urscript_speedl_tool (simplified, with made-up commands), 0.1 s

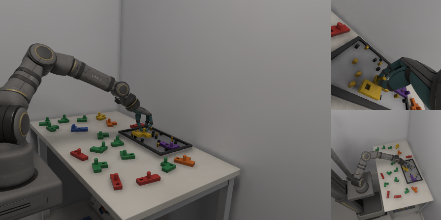R -69 374 1099, 7 100 -1, 89 -6 45, 6, tips 13 29 104, 21 47 106, 6 49 105. Base. Camera 435, 2 25 97, 100 -7 0

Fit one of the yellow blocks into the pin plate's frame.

speedl(in_tool([0.001, -0.002, 0.034, 0.00, 0.00, 0.00]), a=5)
rq_move(255)
set_thumb([0.000, 0.000, 0.000])
set_index([0.000, 0.000, 0.000])
set_middle([0.000, 0.000, 0.000])
set_base([0.000, 0.000, 0.00])
